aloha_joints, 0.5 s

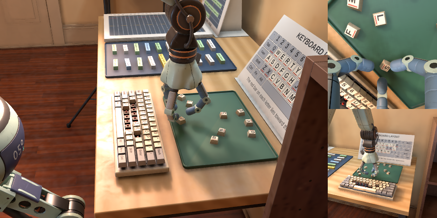R joints -3 27 111 -2 32 66, 431 26 24, 0 0 -100, 48 -88 0, 30, tips 0 -23 133, 20 11 133, -20 11 133. Torso joints 211. Base. Camera 325 -637 480, 8 83 -55, 100 -9 1
[-0.059, 0.470, 1.945, -0.028, 0.553, 1.148, 0.21, 0.000, -0.023, 0.133, 0.020, 0.011, 0.133, -0.020, 0.011, 0.133, 0.211, 0.000, 0.000, 0.000]

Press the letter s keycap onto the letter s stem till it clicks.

[-0.059, 0.492, 1.948, -0.030, 0.524, 1.146, 0.13, 0.000, -0.017, 0.133, 0.015, 0.009, 0.133, -0.015, 0.008, 0.133, 0.211, 0.000, 0.000, 0.000]
